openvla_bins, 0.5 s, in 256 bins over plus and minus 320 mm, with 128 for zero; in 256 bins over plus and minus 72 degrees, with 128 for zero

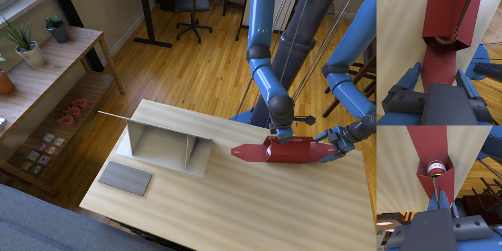R 388 56 828, 39 54 75, 5 -82 57, 7. L 568 106 883, -36 52 78, 5 -82 56, 89. Base. Camera 847, -2 -57 -82

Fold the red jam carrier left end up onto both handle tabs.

128 128 128 128 128 128 13 110 118 116 128 128 128 228 128 128 128
